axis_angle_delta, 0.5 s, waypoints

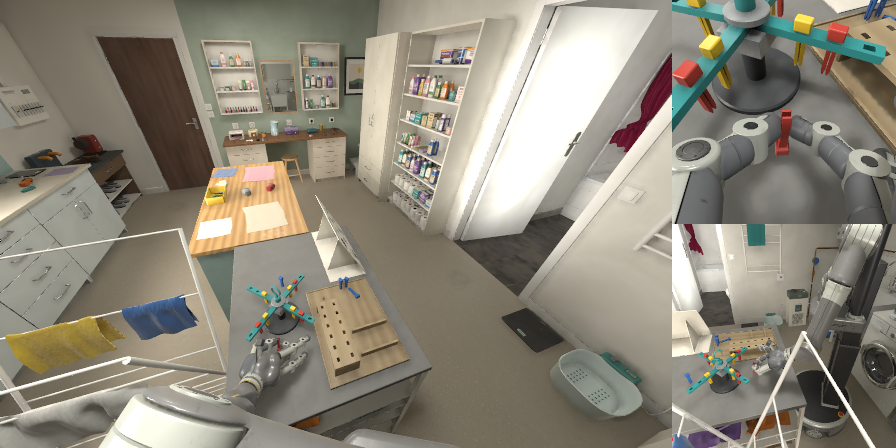R 378 424 959, 85 1 -52, 0 -100 -3, 1, tips 0 -13 175, 30 99 175, 0 12 177, -30 95 176. Base. Camera 27 169 1739, 80 12 -58, 14 -99 0

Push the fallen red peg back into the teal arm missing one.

position: -0.1 -0.5 7.9; rotation: -0.21 0.48 0.85 3.5; gripper: 0.0; thumb: 0.0 1.5 -0.8; index: 0.0 0.0 0.0; middle: 0.0 -2.4 -1.2; ring: 0.0 0.0 0.0
base: 0.0 0.0 0.0
